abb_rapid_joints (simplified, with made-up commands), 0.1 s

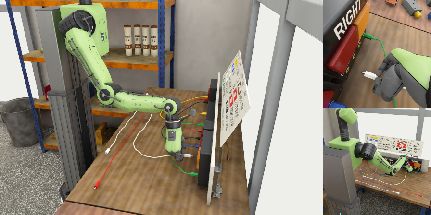R joints 31 18 62 -83 97, 598 -362 35, 29 32 -90, -13 -92 -37, 0, tips 17 39 106, 19 55 108, 7 45 63, -10 43 56. Torso joints 773. Base. Camera 697 -1257 697, -19 88 -44, 98 21 0
MoveAbsJ [30.7,18.3,62.3,-82.6,97.1], v10, fine, tool0;
g_MoveTo 0.0;
Set_thumb [16.6,39.1,106.0];
Set_index [18.7,55.2,107.9];
Set_middle [6.7,44.9,62.8];
Set_ring [-10.4,43.1,55.7];
Set_torso [772.9];
Set_base [0.0,0.0,0.0];

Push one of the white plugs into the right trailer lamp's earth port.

MoveAbsJ [32.3,18.1,59.6,-81.8,96.2], v150, fine, tool0;
Set_thumb [18.2,45.1,103.1];
Set_index [19.7,50.1,105.2];
Set_middle [6.7,44.5,63.1];
Set_ring [-10.4,42.3,56.4];
Set_base [0.1,0.0,0.0];
